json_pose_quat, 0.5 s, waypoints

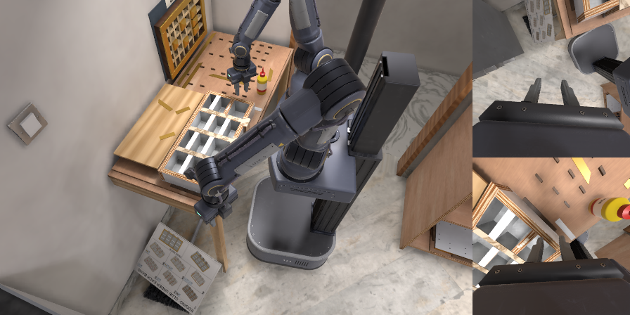R 324 -192 946, 0 0 -100, -76 -65 0, 31. L 279 425 1052, 0 -1 -100, -58 -81 1, 40. Base. Camera 151 770 1879, 12 -55 -83, -98 -19 -2
{"right": {"position": [0.324, -0.192, 0.946], "rotation": [0.001, -0.907, 0.421, -0.002], "gripper": 0.031}, "left": {"position": [0.279, 0.425, 1.052], "rotation": [0.004, 0.952, -0.307, 0.000], "gripper": 0.040}, "base": [0.000, 0.000, 0.000]}

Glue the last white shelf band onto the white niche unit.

{"right": {"position": [0.284, -0.211, 0.938], "rotation": [-0.002, -0.971, 0.238, 0.000]}, "left": {"position": [0.279, 0.426, 1.051], "rotation": [0.006, 0.951, -0.308, 0.000]}}
